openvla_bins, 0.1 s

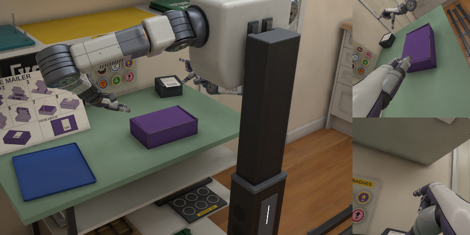R 26 -225 2073, -72 9 69, -4 -99 10, 72, tips 15 -12 123, 16 106 124, 6 44 75, -10 40 66, -21 39 60. L -247 26 1619, 0 88 47, -49 41 -77, 29, tips 56 -104 74, 27 -143 97, 4 -153 102, -17 -143 100, -40 -121 88. Base. Camera 1766, 0 -88 -47

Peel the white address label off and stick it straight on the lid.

128 135 132 128 128 128 191 128 128 128 128 128 128 128 128 128 128 128 128 128 128 128 128 135 132 128 128 128 78 128 128 128 128 128 128 128 128 128 128 128 128 128 128 128 128 128 128
